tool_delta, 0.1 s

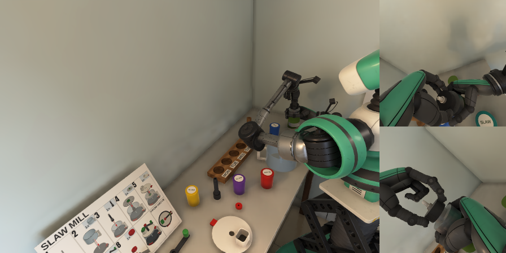R 449 648 1036, -99 0 -16, -16 -5 99, 14, tips 15 30 122, 20 65 123, 5 53 124, -12 57 120, -28 70 109. L 478 599 1044, 9 100 -2, -37 1 -93, 38, tips 15 -19 124, 24 -73 126, 6 -73 126, -10 -40 66, -21 -39 60. Base. Camera 1692, -8 53 84, 99 14 0

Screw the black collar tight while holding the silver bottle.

R500500500500500500486t502528490i500488497m500496498r501498500l500498500 L500500500500500500482t503472492i499514496m500513495r500500497l501500497
